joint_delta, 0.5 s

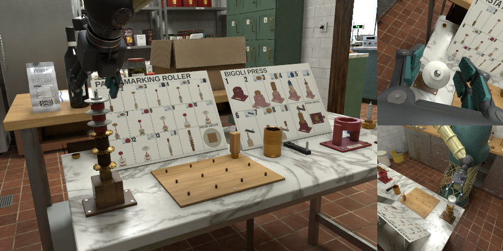R joints 121 -17 66 92 70 54 98, 654 455 276, 64 30 -71, 43 -90 1, 66. Torso joints 642. Camera -57 331 373, 96 -11 -27, -13 -99 -4

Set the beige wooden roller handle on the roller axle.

R530521520585487529558500
